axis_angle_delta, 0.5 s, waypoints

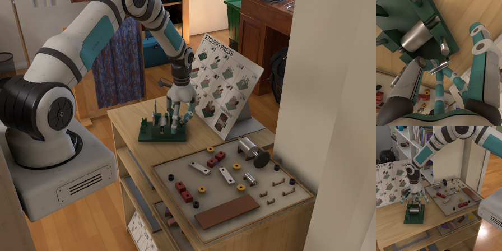R 633 251 70, 1 1 -100, 77 -64 0, 14, tips 0 -13 146, 89 -29 145, 8 14 144, -8 13 146, -89 -29 145. Base. Camera -127 -704 842, 53 64 -55, 77 -64 -1

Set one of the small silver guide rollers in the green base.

position: -0.3 -0.1 -0.3; rotation: 0.72 -0.63 0.29 7.5; gripper: 0.0; thumb: -0.1 1.3 -0.8; index: 0.1 0.0 0.0; middle: -0.5 -0.7 -0.4; ring: 0.6 -1.4 -0.8; little: 0.0 0.0 0.0
